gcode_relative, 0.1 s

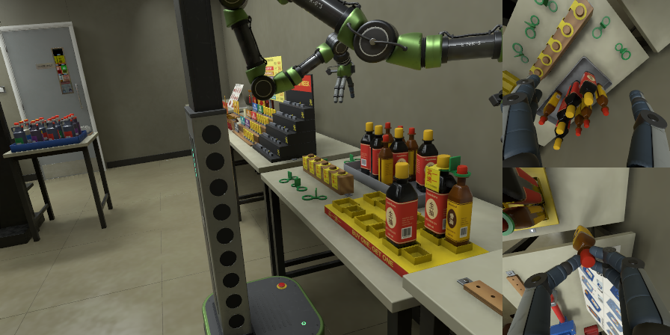R 523 -661 285, 17 -8 -98, 98 -3 17, 9, tips 0 -14 143, 12 13 146, -12 12 146. L 523 147 351, 0 0 -100, 80 60 0, 126, tips 0 75 145, 12 -74 147, -12 -74 147. Base. Camera -257 -1249 536, 22 93 -29, 96 -25 -10

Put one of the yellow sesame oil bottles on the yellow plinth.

T1 G91 G1 X-24.1 Y-0.2 Z1.4 A-0.1 B1.2 C3.9 S0.0
